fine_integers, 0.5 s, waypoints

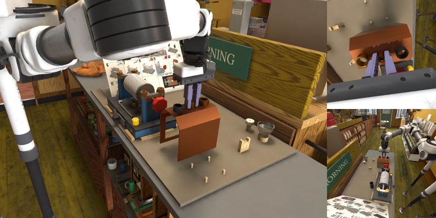R 635 9 183, 0 0 -100, -96 -29 0, 16. Base. Camera 395 -601 494, 22 86 -46, 97 -24 2
63465,890,18341,-25207,18700,60,1646,0,0,0

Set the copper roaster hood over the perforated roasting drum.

62641,2469,32741,-28427,13348,-47,0,-12,1,0
